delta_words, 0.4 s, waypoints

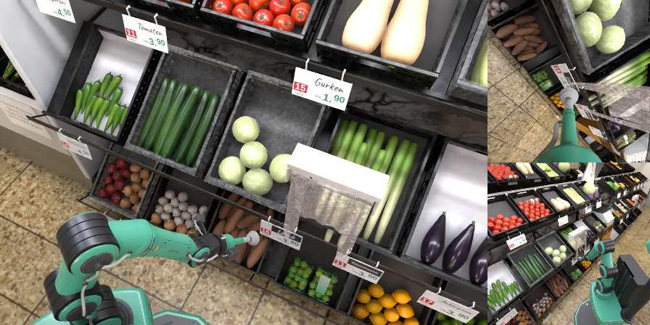R 3 1133 505, 55 72 43, 59 -70 41, 40. Camera 2028, -2 82 57, 100 2 0

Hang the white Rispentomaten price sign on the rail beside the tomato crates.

R right 134 down 59 near 48 tipaway 11 cw 9 tipright 3
